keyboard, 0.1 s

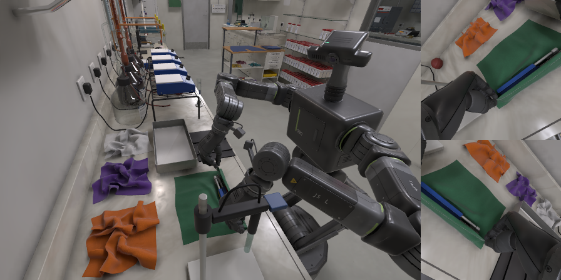R 28 498 553, 26 96 9, -91 28 -32, 0, tips 14 38 125, 21 47 124, 4 49 125, -12 47 122, -28 49 110. L 90 498 334, 27 96 6, 94 -28 19, 0, tips 15 -38 125, 22 -49 125, 3 -48 125, -13 -47 122, -28 -49 110. Base. Camera 547, 1 57 82, 100 -2 0

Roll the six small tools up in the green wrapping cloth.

R> a1 f1 L> a1 f1 s1
